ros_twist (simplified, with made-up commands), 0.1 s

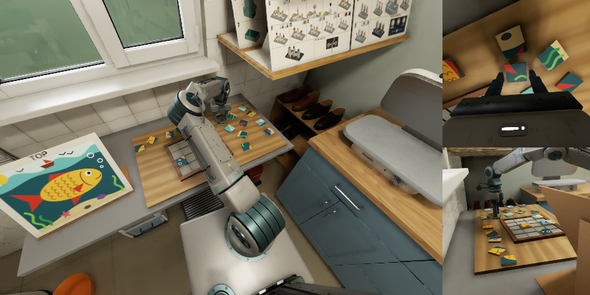R 674 -125 881, 0 -1 -100, -14 -99 0, 55. Camera -6 124 1537, 57 -21 -79, -35 -94 0

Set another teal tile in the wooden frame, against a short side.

twist: {linear: {x: -0.002, y: -0.004, z: -0.026}, angular: {x: 0.00, y: 0.00, z: 0.09}}
gripper: {position: 0.055}
